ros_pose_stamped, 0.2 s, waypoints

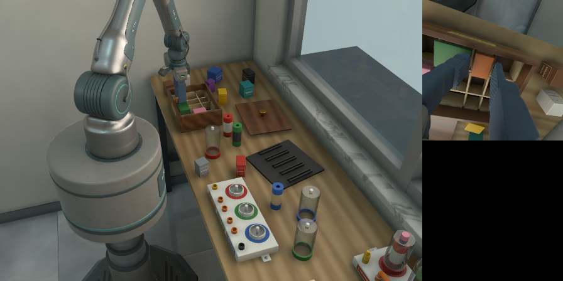R 236 466 83, -2 5 -100, -22 97 5, 37. Base. Camera 249 -1014 1000, 6 78 -62, 100 -9 -1
pose: {position: {x: 0.2362, y: 0.4663, z: 0.0832}, orientation: {x: 0.110, y: -0.994, z: -0.024, w: 0.009}}
gripper: {position: 0.0371}
base: {forward: 0.0000, left: 0.0000, turn_left: 0.000}

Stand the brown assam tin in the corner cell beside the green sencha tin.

pose: {position: {x: 0.2336, y: 0.4735, z: 0.1138}, orientation: {x: 0.110, y: -0.993, z: -0.028, w: 0.006}}
gripper: {position: 0.0531}
base: {forward: 0.0002, left: -0.0002, turn_left: 0.000}
